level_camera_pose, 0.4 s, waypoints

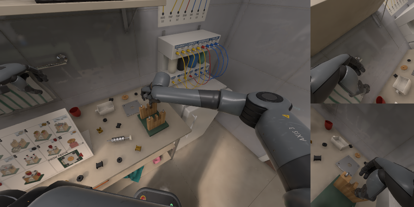R -48 484 479, 0 100 -1, -60 1 80, 39, tips 17 19 124, 26 74 125, 6 74 124, -15 74 121. L -458 262 347, -5 91 41, 8 41 -91, 38, tips 17 -20 124, 26 -74 125, 6 -74 125, -13 -40 67. Base. Camera 649, 0 73 68, 100 0 0
R488621370500600499440501580039t500500500i500500500m500500500r500500500 L385565337495591541508541409038t500500500i500500500m500500500r500500500 B500500500

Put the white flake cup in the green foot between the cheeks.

R493614370501600499440501580038 L390573339496592539497539408038
